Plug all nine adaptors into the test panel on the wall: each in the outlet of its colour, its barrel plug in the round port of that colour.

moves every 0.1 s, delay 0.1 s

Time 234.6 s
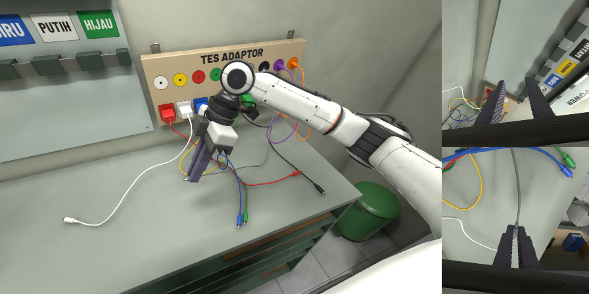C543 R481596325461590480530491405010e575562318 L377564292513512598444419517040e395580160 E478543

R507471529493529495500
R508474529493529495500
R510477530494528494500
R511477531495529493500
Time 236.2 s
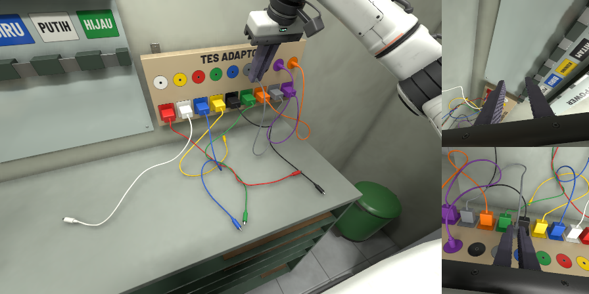C543 R524558387484592536407499462010e584533319 L377564292513512598444419517040e395580160 E478543

R499505530
R494505520
R495503509
R498501502
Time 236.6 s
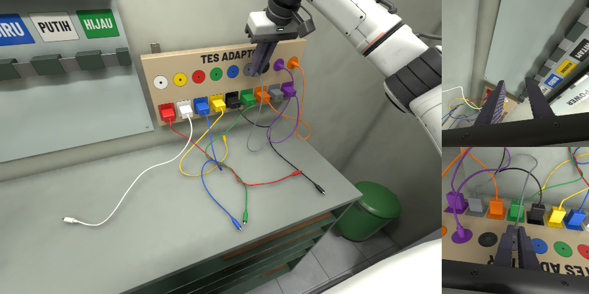C543 R524560398485591540407500464010e580532321 L377564292513512598444419517040e395580160 E478543

hold
hold
hold
hold
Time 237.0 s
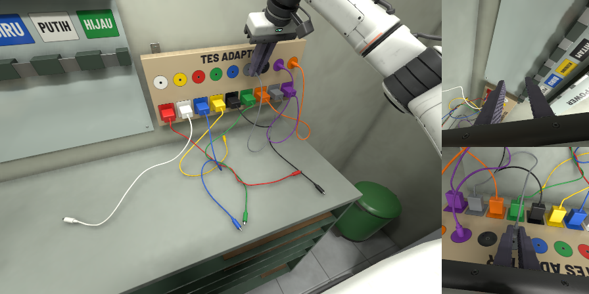C543 R524560398485590540407500464010e579532321 L377564292513512598444419517040e395580160 E478543

hold
hold
R499500503
R498500505
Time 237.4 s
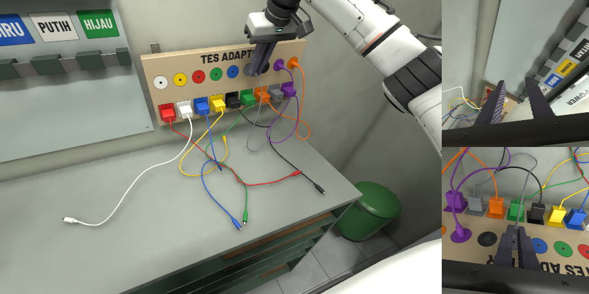C543 R524560399485590540407500464010e579532321 L377564292513512598444419517040e395580160 E478543

R497500506
R497500506501500501500
R498500506
R499500505
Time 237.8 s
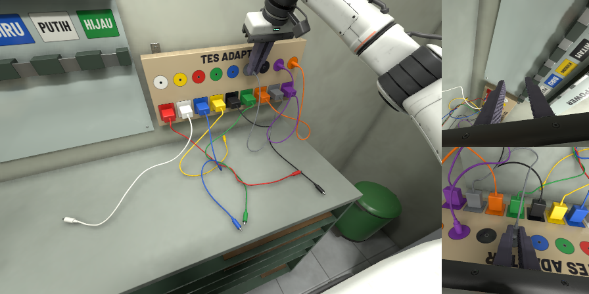C543 R523560401484590540407500464010e577532322 L377564292513512598444419517040e395580160 E478543

R499500503
hold
R499500502
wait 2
R498500504
R497500506
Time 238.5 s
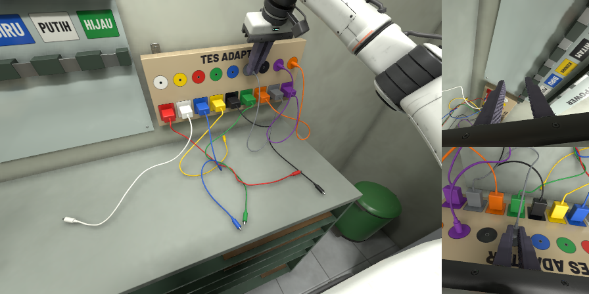C543 R523560402484590540407499464010e576532322 L377564292513512598444419517040e395580160 E478543

R497500508
R496500509
R496500511
R495500513
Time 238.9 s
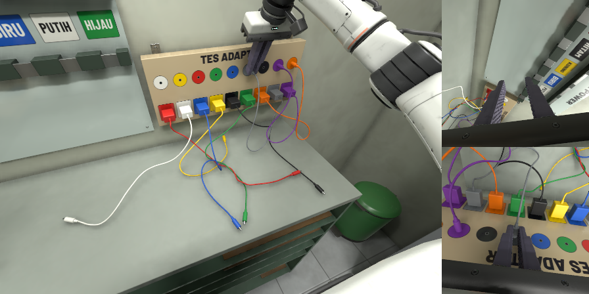C543 R522560403484591538407499464010e573531323 L377563292513512599444419517040e395580160 E478543

R495500514
R495500514503500501500
R494500515
R499502502500500500500
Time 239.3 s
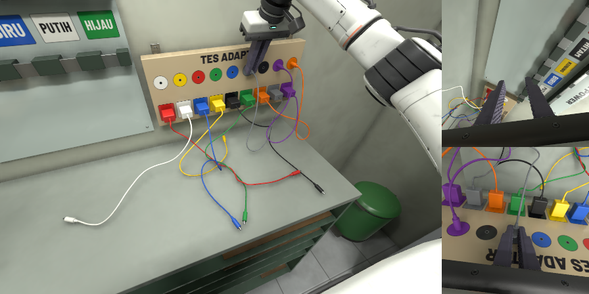C543 R522560405485591537407499464010e570530324 L377563292513511599444419517040e395580161 E478543

hold
R499502502
hold
hold
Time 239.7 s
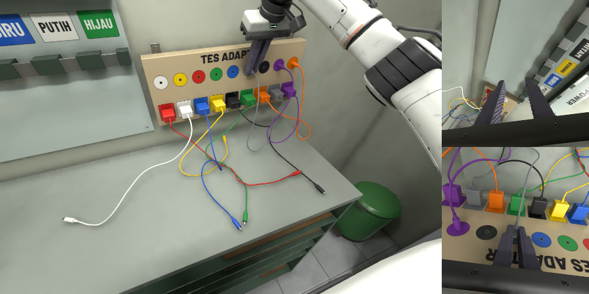C543 R522560404485592537407499464010e571530323 L377564292513512598444419517040e395580160 E478543

R499502500500500500516
R500502498
hold
R501502498500500500500
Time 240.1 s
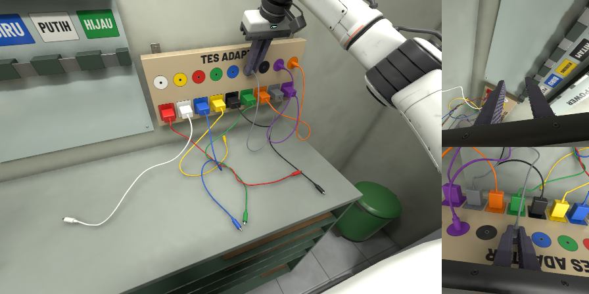C543 R522560403485592537407499464010e572530323 L377564292513512598444419517040e395580160 E478543

hold
hold
hold
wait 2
R502491494
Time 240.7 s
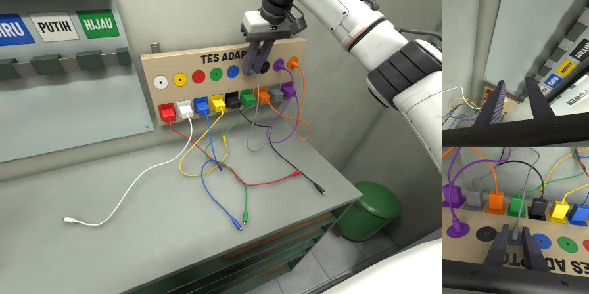C543 R522560403485591537407499464026e572531323 L377564292513512598444419517040e395580160 E478543

R505481486500499500500
R508473474500495500500
R510473463500489500500
R510484456500481501500
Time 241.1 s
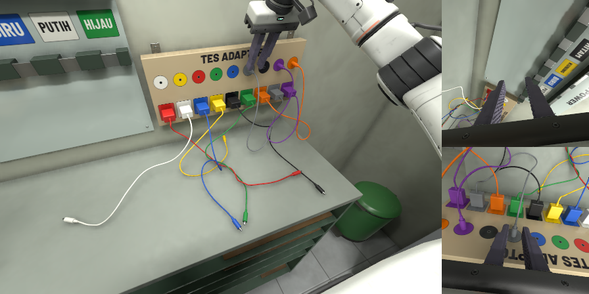C543 R524553397484591537408500461026e577529321 L377564292513512598444419517040e395580160 E478543

R509496454499474501500
R508504456499471500500e533509486
R506508458499470500500e529507486
R505509460499469501500
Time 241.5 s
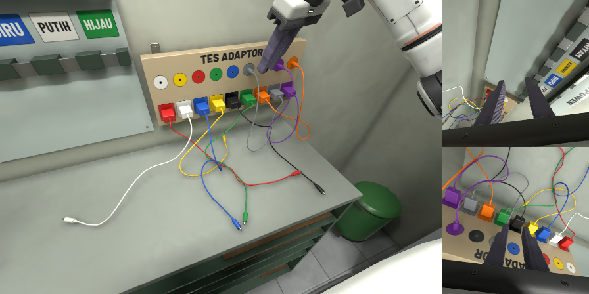C543 R529550378472591530427499432026e592532316 L377564292513512598444419517040e395580160 E478543

R505509461498469501500
R506510462498469500500
R506510464499469500500
R507510466499469501500
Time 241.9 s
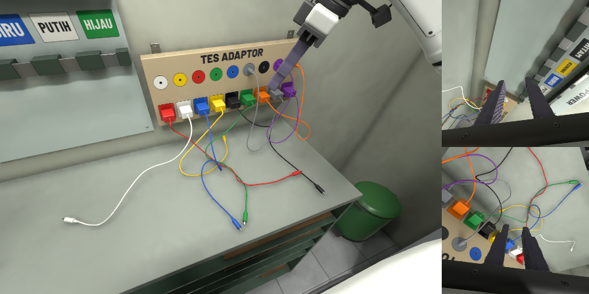C543 R531554361461591513465498406026e602536310 L377564292513512598444419517040e395580160 E478543

R510511467499469501500
R511512469499469500500
R512513471499469500500
R513514473500469500500
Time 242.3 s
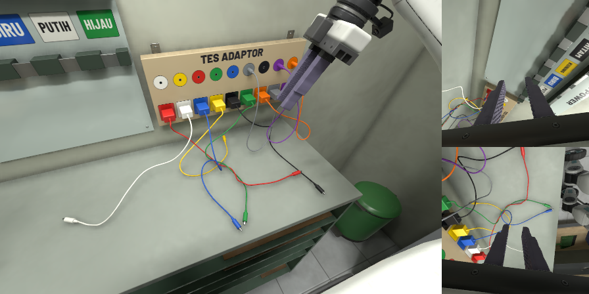C543 R535558346459591493511498401026e607539307 L377564292513512598444419517040e395580160 E478543

R516516476500470501500e507502494
R517517479499470501500e507497494
R518517482500469500500e504499496
R519519486500469500500e502497499
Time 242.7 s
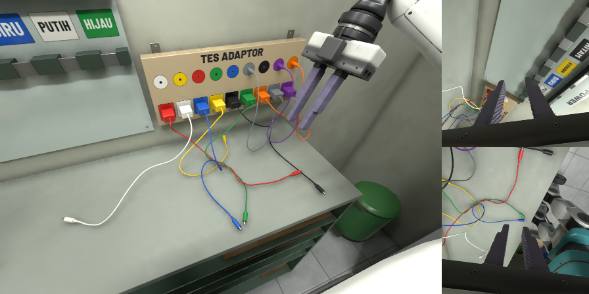C543 R542565336465590475555498416026e610540304 L377563292513512598444419517040e395580160 E478543

R520522488500469500500e502495499
R522522492500470501500e503493498
R523523495500470501500e502490499 Le500498500
R523526498500469500500e500490500 Le499499500
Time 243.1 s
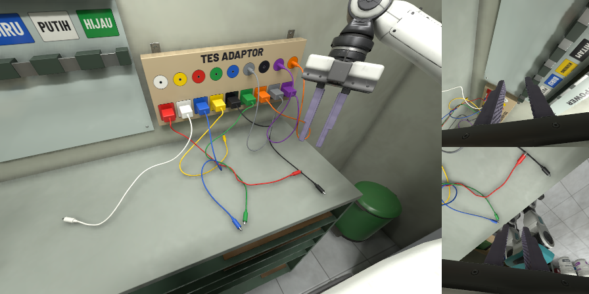C543 R551574330480590461587498450026e611539303 L377564292513512598444419517040e395580160 E478543

R523527501500469500500e498495501
R524529503500470500500e497498502
R525531505500470501500
R525534507500470501500
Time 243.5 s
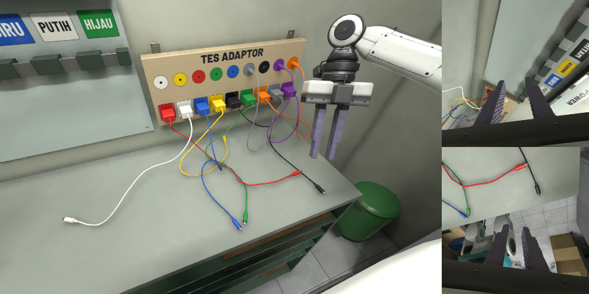C543 R562586330499590456600499494026e611536303 L377564292513512598444419517040e395579160 E478543

R524537508501472500500
R521536507501477500500
R516534505500482501500
R509528503500490500500
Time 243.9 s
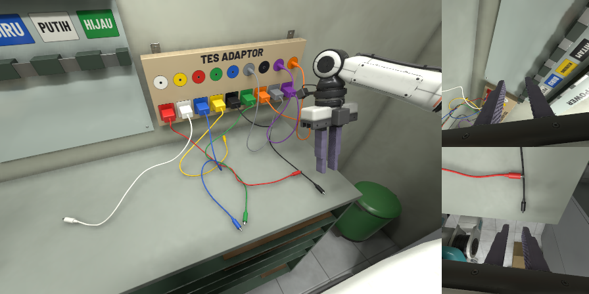C543 R572602334516590459594499534026e610540304 L377564292513512598444419517040e395579160 E478543

R503521501501497500500
R500511500
R500503499
hold
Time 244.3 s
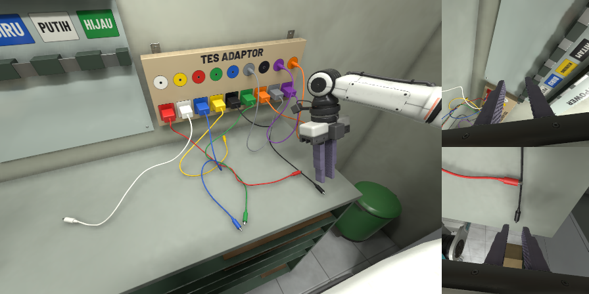C543 R574611334519590460590500543026e610542304 L377564292513512598444419517040e395580160 E478543

hold
R500505500
R501511500
R501517500
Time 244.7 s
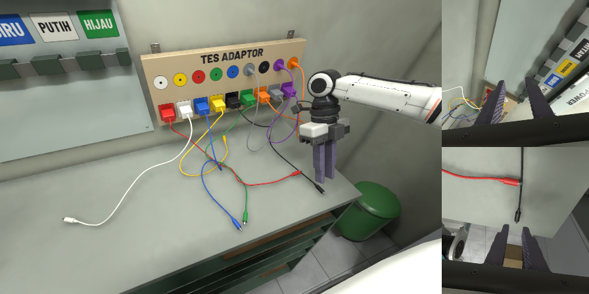C543 R574612334519590461590500543026e610542304 L377564292513512598444419517040e395580160 E478543

R501520500500501500500
R501520500e497502503
R501516500
R500510501
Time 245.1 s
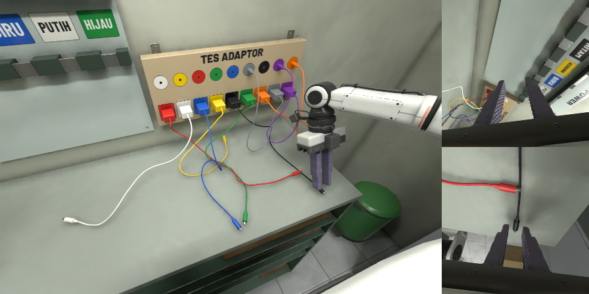C543 R575620334519590460591500542026e609544304 L377564292513512598444419517040e395579160 E478543

R500507500
hold
hold
hold
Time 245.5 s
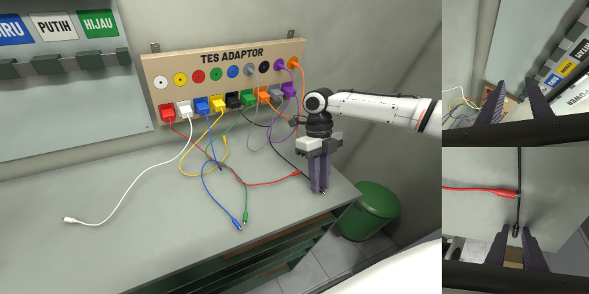C543 R575623334519590460591500542026e609545305 L377563292513512598444419517040e395579160 E478543

R500500500500500500474
hold
hold
hold
hold
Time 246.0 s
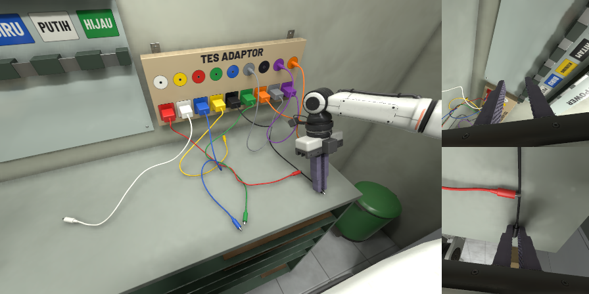C543 R575623334519590460591500542011e609545305 L377564292513512598444419517040e395579160 E478543

hold
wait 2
R500489500
R500476501
R498462503500504500500
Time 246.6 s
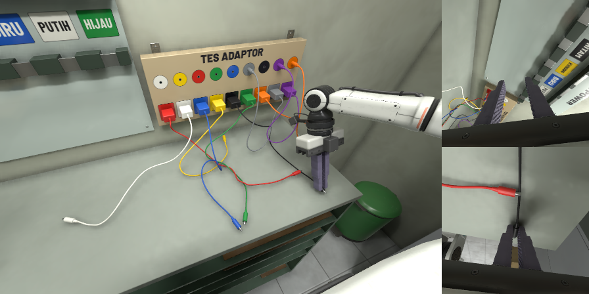C543 R575620334518590460591500542010e609544304 L377563292513512598444419517040e395579160 E478543

R495454505499510500500
R492456509499519500500
R488464513500526500500
R486472516500530500500
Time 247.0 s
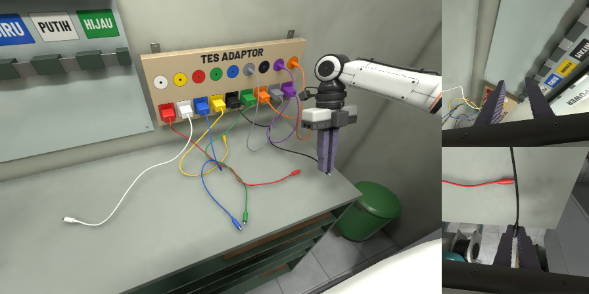C543 R572602337509590457598500522010e609540305 L377564292513512598444419517040e395579160 E478543

R486476517500531500500e495492505
R487480517500530500500e497493503
R487482517500530500500e498495502
R487484517500531500500e499496499
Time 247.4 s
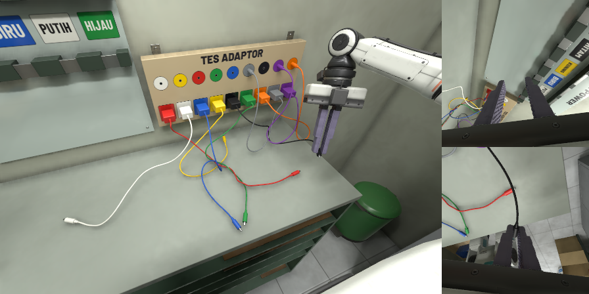C543 R566592345489590458597500476010e607538306 L377564292513512598444419517040e395580160 E478543

R487485518500531500500
R487485518500531500500
R488485519500531500500
R489486518500531500500
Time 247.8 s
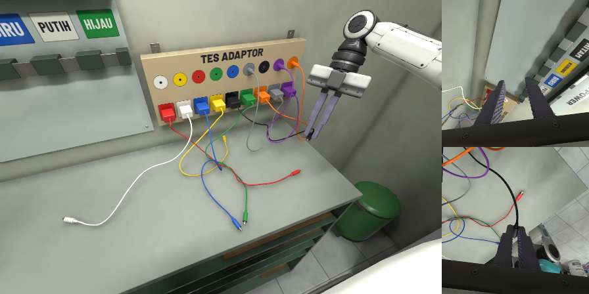C543 R560585353471590467575500434010e607536306 L377564292513512598444419517040e395579160 E478543

R489487518500531500500
R489487518500531500500
R489486519500531500500
R490486520500531500500e506493493
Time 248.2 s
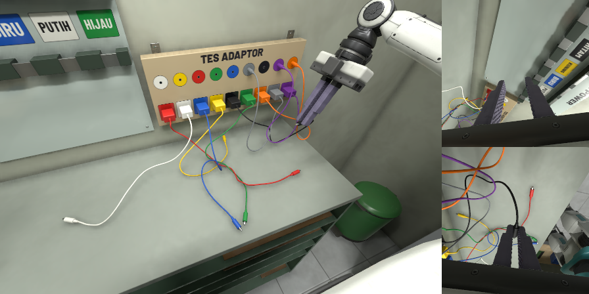C543 R555579361459590484536500407010e610535304 L377564292513512598444419517040e395579160 E478543

R491486520501531500500
R491486519500531500500
R491486519500531500500
R491486520500531500500
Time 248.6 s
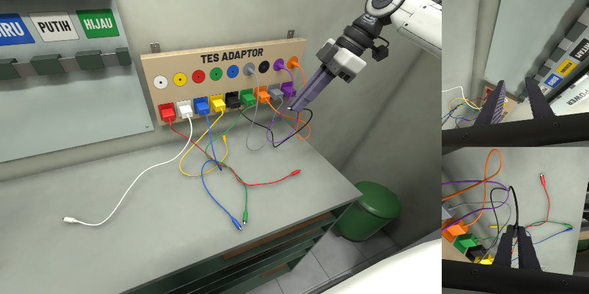C543 R551572369457590504490500401010e612533302 L377563292513512598444419517040e395579160 E478543

R492485520500531500500
R492485521500531500500
R491485522500531500500
R491485524500531500500
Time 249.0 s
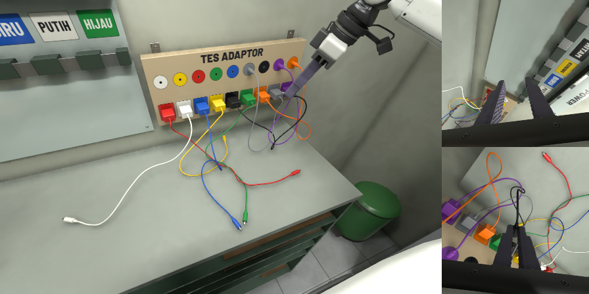C543 R547566378464590524446500416010e611531303 L377563292513512598444419517040e395579160 E478543

R491485525500530500500e483487513
R490486528500530500500
R488487531501528500500
R487493533501521500500
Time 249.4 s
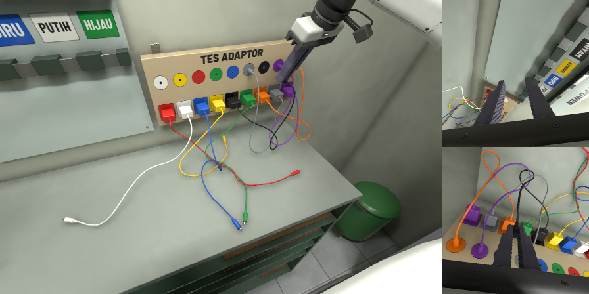C543 R543560390478590537414500448010e603526309 L377564292513512598444419517040e395579160 E478543

R488499532501513500500
R491504525500506500500
R494505518
R497503509
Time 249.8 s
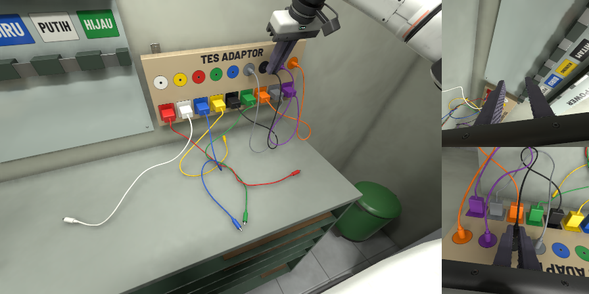C543 R538559402485590540407500464010e589523316 L377564292513512598444419517040e395579160 E478543

R499501502501500500500
R500500500
hold
hold
R499500502
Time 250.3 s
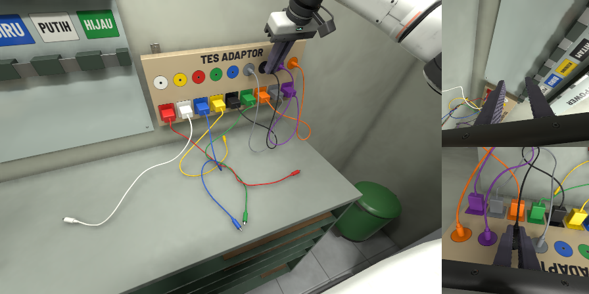C543 R537560404484590541407500464010e587523317 L377564292513512598444419517040e395580160 E478543

R498500505499500500500
R498500506
R498501506
R498500506
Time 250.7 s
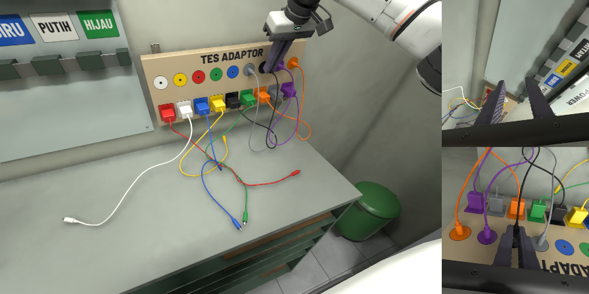C543 R537560405484590540407500464010e585523318 L377564292513512598444419517040e395580160 E478543

R498500506
hold
hold
hold
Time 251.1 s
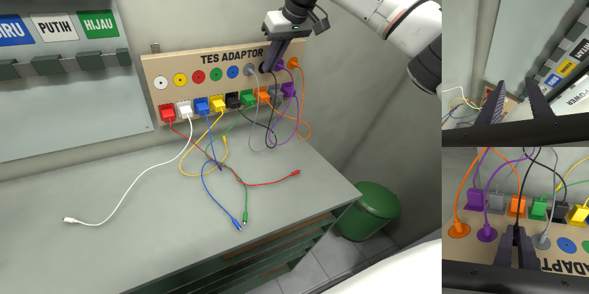C543 R536560407485590540407500464010e582523319 L377564292513512598444419517040e395580160 E478543

R499500503
R498500505
R498500507
R498500507
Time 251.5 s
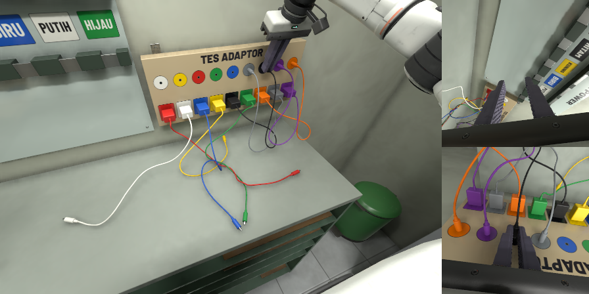C543 R536560408485591539407500464010e581523319 L377564292513512598444419517040e395580160 E478543

R497500509
R497500510
R497500510502501501500
R496500512
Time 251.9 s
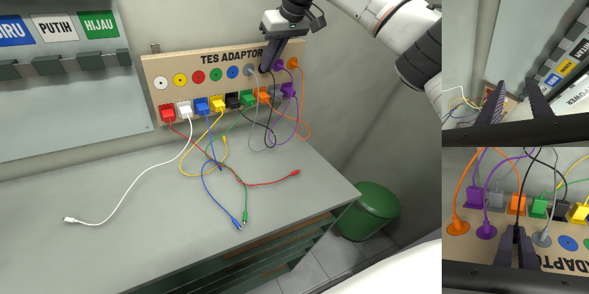C543 R535560410485591538407500464010e578522321 L377564292513512599444419517040e395580160 E478543

R496500514
R499502503500500500500
hold
hold
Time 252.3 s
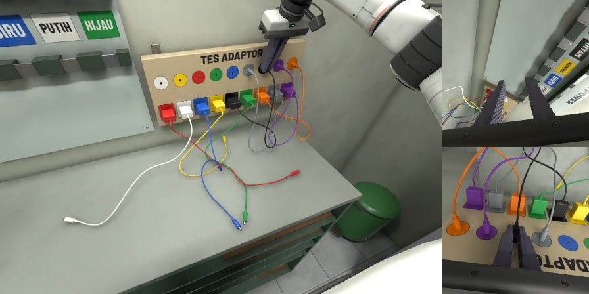C543 R535560409485592537407500464010e576522321 L377564292513512598444419517040e395580160 E478543

hold
hold
R499502503501500500516
R500503500
R501503497
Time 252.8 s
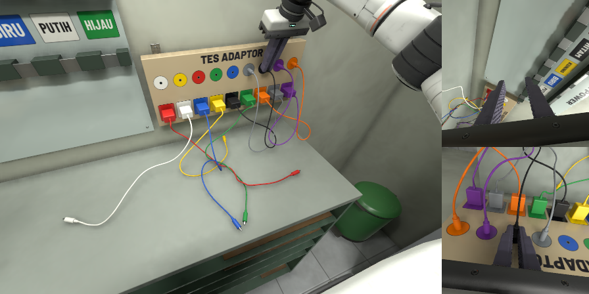C543 R535560409486592537407500464010e577522321 L377564292513512598444419517040e395580160 E478543

hold
hold
R501502497 L500500500
R501500499499500500500
